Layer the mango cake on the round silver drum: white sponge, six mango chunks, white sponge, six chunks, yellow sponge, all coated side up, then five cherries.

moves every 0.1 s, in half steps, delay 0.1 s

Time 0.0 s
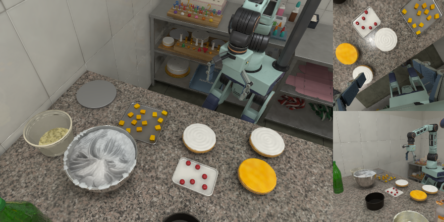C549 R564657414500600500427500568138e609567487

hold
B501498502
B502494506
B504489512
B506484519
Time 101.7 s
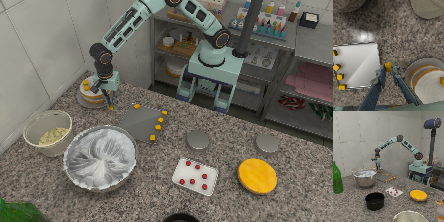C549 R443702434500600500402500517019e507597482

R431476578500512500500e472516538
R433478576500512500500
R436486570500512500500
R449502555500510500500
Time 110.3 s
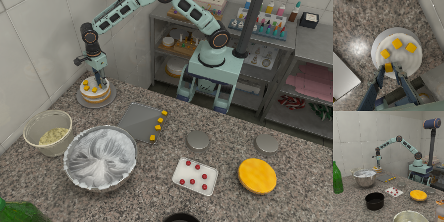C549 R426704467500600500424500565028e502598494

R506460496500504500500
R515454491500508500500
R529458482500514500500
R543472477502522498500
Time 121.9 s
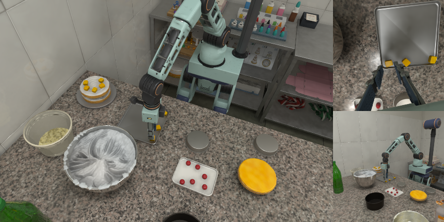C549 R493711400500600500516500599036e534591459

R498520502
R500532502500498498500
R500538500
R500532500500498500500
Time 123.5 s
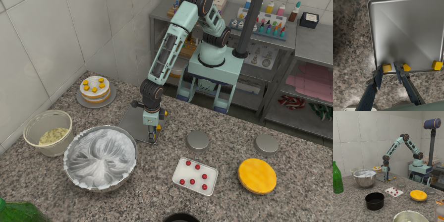C549 R494720403500600499514501599036e532593457

R500500500500500500485
hold
hold
hold
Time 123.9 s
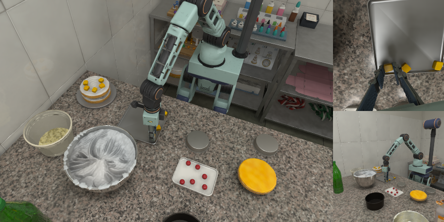C549 R494720403500600499514501599023e532593457

R500498500
R500488500
R498476502
R494460504
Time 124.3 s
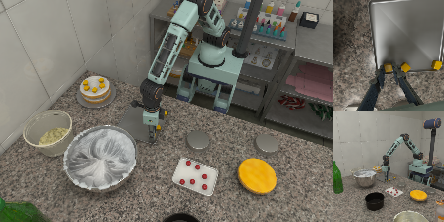C549 R494719403500600499514501599023e532593458

R489452509
R487460511
R489474511
R494488504
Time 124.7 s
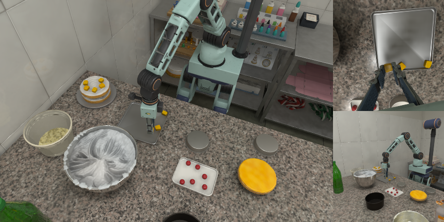C549 R491710405500600499514501599023e533589462

hold
hold
R487498513
R472492528
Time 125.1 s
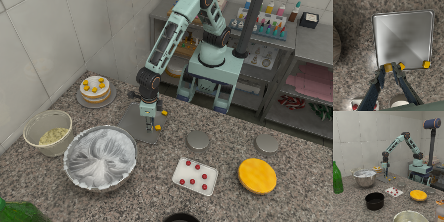C549 R491709405500600499514501599023e534588462

R451486549500498500500
R434482564
R422480573500498500500
R421478577
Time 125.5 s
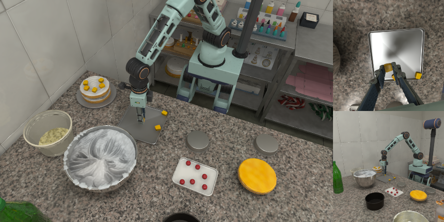C549 R478706417500600499513501599023e530587468

R424480575502498500500
R422480575502498500500e466502536
R421480577502496500500
R421480577
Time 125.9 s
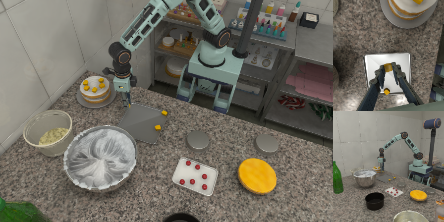C549 R461701434500600500511500599023e523586476

R421480577
R424480573500498500500
R420478575
R422480575500498502500
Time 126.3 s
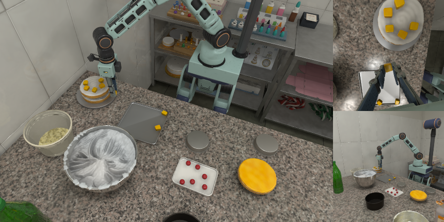C549 R443696450501600500509500600023e516588482

R423486577500496502500
R421490577
R420496575
R422502573502498500500
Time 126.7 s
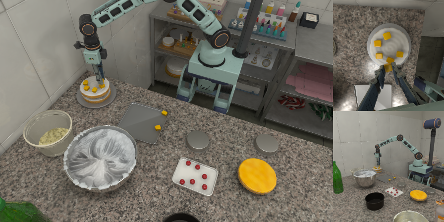C549 R426693467500600500507500600023e507594489

R436514562
R451526549500498502500
R472538528
R489544511
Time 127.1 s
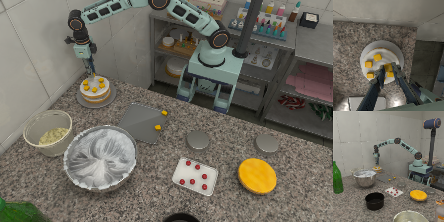C549 R413697480501600500506500600023e497605494

R498534500
R500520500
R500508500
hold
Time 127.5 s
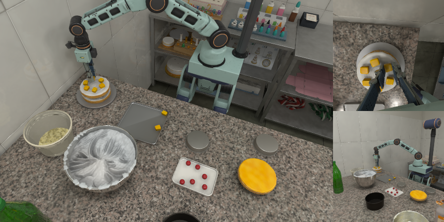C549 R412704480500600500506500600023e494608494

hold
hold
R500500500500500500509
hold
hold
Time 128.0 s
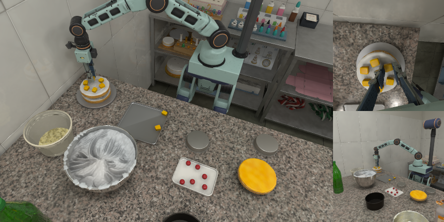C549 R412704480500600500506500600029e494608494

hold
R500490500
R500474500
R506456496498498500500
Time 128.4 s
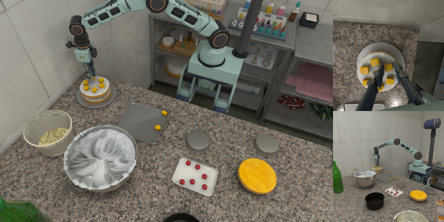C549 R412702480500600500506500600032e495608494

R517442487496496498500
R536448474494494494500
R561472454487488491500
R577494441483484489500
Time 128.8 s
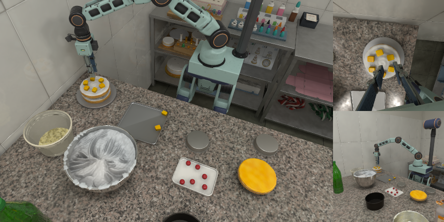C549 R418692476502600496502504600032e499602495

R586504437483484489500
R590508434483484489508e531466512
R590510434481482487500e527472512
R590508434481482487500e523478509
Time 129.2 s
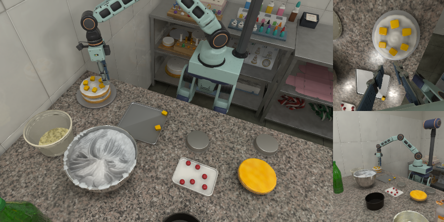C549 R437693462511598485490517598037e506593496

R590508432481484487500
R590508434481484487500
R590508434481482487500
R588508435481482487500
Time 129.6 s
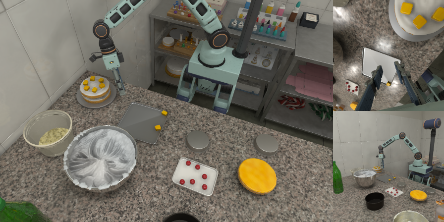C549 R458694447523594473479531593040e511588497

R588510435481484487500
R590508434481484489500
R590508434479482489500
R592508432479482487500
